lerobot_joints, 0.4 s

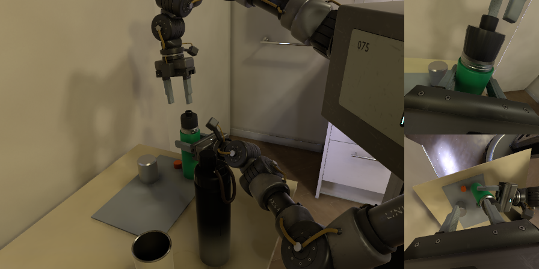R joints 126 52 -126 106 -72 28 90, 479 -376 237, -6 18 -98, -77 62 16, 56. L joints 38 -12 -85 82 23 -32 -150, 470 -317 128, 60 -79 -14, -80 -61 -1, 60. Torso joints 669. Base. Camera 541 475 580, -13 -87 -48, -98 17 -4
{"right_j1.pos": 126.4, "right_j2.pos": 52.2, "right_j3.pos": -126.0, "right_j4.pos": 106.1, "right_j5.pos": -72.1, "right_j6.pos": 27.9, "right_j7.pos": 90.5, "right_grip.pos": 51, "left_j1.pos": 38.0, "left_j2.pos": -12.4, "left_j3.pos": -85.0, "left_j4.pos": 81.7, "left_j5.pos": 22.9, "left_j6.pos": -32.0, "left_j7.pos": -149.7, "left_grip.pos": 54, "t1.pos": 669.2, "forward.pos": 0.0, "left.pos": 0.0, "turn_left.pos": 0.0}

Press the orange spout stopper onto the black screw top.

{"right_j1.pos": 110.4, "right_j2.pos": 54.2, "right_j3.pos": -125.1, "right_j4.pos": 92.9, "right_j5.pos": -62.7, "right_j6.pos": 31.2, "right_j7.pos": 43.0, "right_grip.pos": 51, "left_j1.pos": 37.9, "left_j2.pos": -12.5, "left_j3.pos": -85.0, "left_j4.pos": 81.7, "left_j5.pos": 23.0, "left_j6.pos": -31.8, "left_j7.pos": -149.6, "left_grip.pos": 45, "t1.pos": 669.1, "forward.pos": 0.0, "left.pos": 0.0, "turn_left.pos": 0.0}
